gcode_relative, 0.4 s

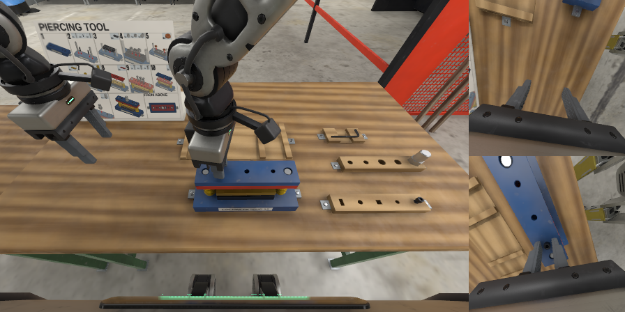R 317 29 989, 0 -2 -100, -98 18 0, 20. L 358 290 1013, 0 0 -100, -100 0 0, 62. Base. Head 0 52. Camera 115 0 1285, 62 0 -79, 0 -100 0

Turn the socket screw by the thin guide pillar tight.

T1 G91 G1 X-0.3 Y0.7 Z-0.4 A0.0 B0.0 C22.3 S20.4
